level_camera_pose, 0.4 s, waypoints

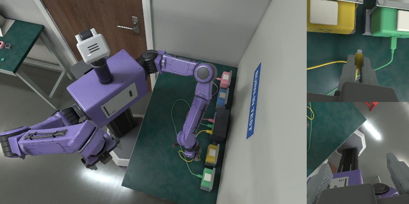R -195 752 160, 0 100 0, -76 0 -65, 94. L 183 1274 255, 33 90 -28, -40 -13 -91, 12. Base. Camera 1381, -4 90 43, 100 5 0
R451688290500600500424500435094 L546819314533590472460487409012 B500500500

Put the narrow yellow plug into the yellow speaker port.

L549818314536590477472487405000
